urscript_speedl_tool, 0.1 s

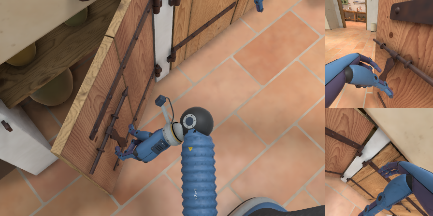R 201 732 583, 0 100 0, -65 0 76, 116, tips 15 -27 139, 23 111 142, 6 111 142, -11 111 137. L -104 984 264, -64 67 37, 50 0 87, 39, tips 15 -4 143, 15 -79 142, 6 -36 78, -9 -32 68. Camera 1427, 0 94 34, 100 0 0

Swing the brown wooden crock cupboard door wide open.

speedl(in_tool([0.000, 0.000, 0.000, 0.00, 0.00, 0.00]), a=5) # right
rq_move(0) # right
set_thumb([0.000, 0.000, 0.000]) # right
set_index([0.000, 0.000, 0.000]) # right
set_middle([0.000, 0.000, 0.000]) # right
set_ring([0.000, 0.000, 0.000]) # right
speedl(in_tool([-0.004, 0.002, -0.007, 0.00, 0.00, 0.00]), a=5) # left
rq_move(169) # left
set_thumb([0.000, 0.000, 0.000]) # left
set_index([0.000, 0.009, 0.000]) # left
set_middle([0.000, 0.000, 0.000]) # left
set_ring([0.000, 0.000, 0.000]) # left
